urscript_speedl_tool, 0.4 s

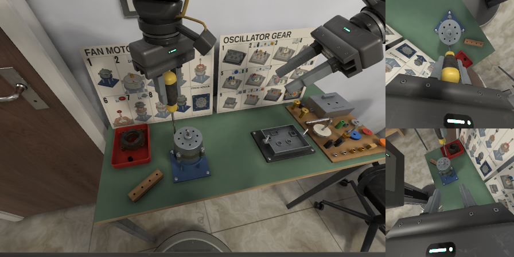R 199 194 300, -71 71 0, 0 0 100, 46. L -52 233 297, -1 100 0, -73 0 -69, 29. Base. Head 0 50. Camera 510, 0 77 64, 100 0 0

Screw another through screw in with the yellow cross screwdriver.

speedl(in_tool([0.000, 0.000, 0.000, 0.00, 0.00, 0.00]), a=5) # right
rq_move(149) # right
speedl(in_tool([-0.001, 0.000, -0.008, 0.01, -0.01, -1.99]), a=5) # left
rq_move(255) # left
set_base([0.000, 0.000, 0.000])
set_head([0.00, 0.00])
